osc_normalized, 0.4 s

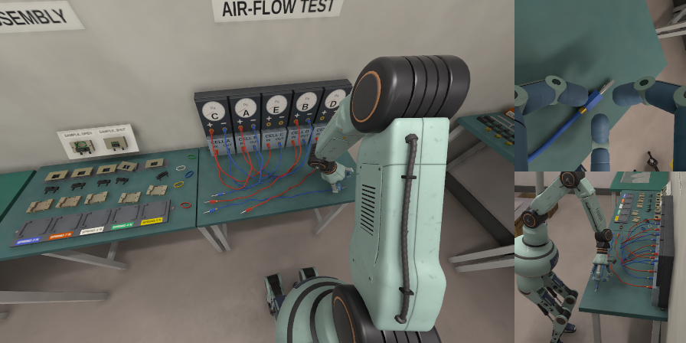R 393 -239 46, 0 -62 -79, -87 -39 31, 26, tips 0 -21 133, 18 11 133, -18 11 133. Base. Head -10 54. Camera 46 197 693, 58 -10 -81, -17 -98 0

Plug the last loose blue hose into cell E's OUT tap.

[-0.095, -0.035, -0.140, -0.003, -0.013, -0.013, 0.69, 0.000, -0.002, 0.006, 0.003, 0.002, 0.007, -0.008, 0.002, 0.007, 0.000, 0.000, 0.000, 0.000, 0.000]
